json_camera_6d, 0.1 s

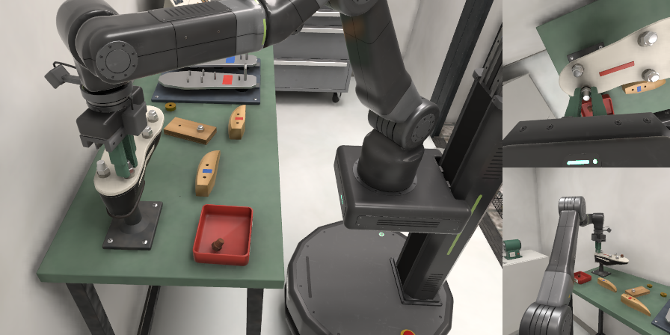R -206 -4 649, -2 76 65, 27 -62 73, 16. Base. Camera 595, 2 -76 -65
{"arm": {"position": [-0.206, -0.004, 0.649], "rotation": [-0.964, -0.185, 0.192, 0.267, -0.624, 0.734], "gripper": 0.016}, "base": [0.000, 0.000, 0.000]}

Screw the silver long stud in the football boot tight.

{"arm": {"position": [-0.206, -0.005, 0.650], "rotation": [-0.887, -0.311, 0.341, 0.461, -0.573, 0.677], "gripper": 0.000}, "base": [0.000, 0.000, 0.000]}
